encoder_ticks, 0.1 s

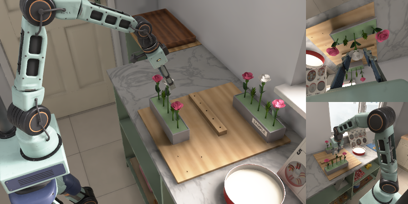R joints -31 18 -25 105 5 39 7, 571 74 246, 35 -2 -94, 5 100 0, 47. Torso joints 399. Base. Camera 157 -936 1042, 25 73 -64, 93 -36 -6
1695,2252,1763,3237,2109,2494,2133,47,399,0,0,2048

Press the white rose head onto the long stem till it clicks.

1700,2265,1769,3243,2119,2485,2127,38,398,0,0,2048
